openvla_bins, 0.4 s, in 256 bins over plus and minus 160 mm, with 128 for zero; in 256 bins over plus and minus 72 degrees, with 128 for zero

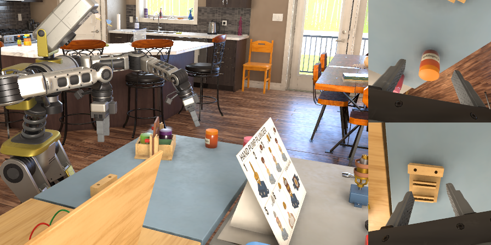R -268 42 1365, -2 96 28, 7 -28 96, 58. L 53 -9 1817, 35 89 29, -6 -29 96, 83. Base. Camera 629, 2 -96 -28

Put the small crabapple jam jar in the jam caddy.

128 128 128 128 128 128 136 175 125 137 128 125 120 193 128 128 128
